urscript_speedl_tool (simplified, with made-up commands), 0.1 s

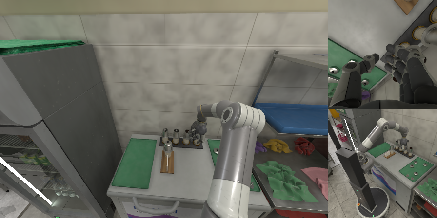R 256 715 679, -2 100 4, -51 -4 86, 16, tips 0 -20 176, 30 18 178, 0 19 178, -30 18 178. Base. Camera 902, 0 53 84, 100 0 0

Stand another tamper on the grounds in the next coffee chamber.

speedl(in_tool([-0.066, -0.225, 0.046, -0.05, 0.03, 0.00]), a=5)
rq_move(229)
set_thumb([0.000, 0.000, 0.000])
set_index([0.000, 0.000, 0.000])
set_middle([0.000, 0.000, 0.000])
set_ring([0.000, 0.000, 0.000])
set_base([0.000, 0.000, 0.00])
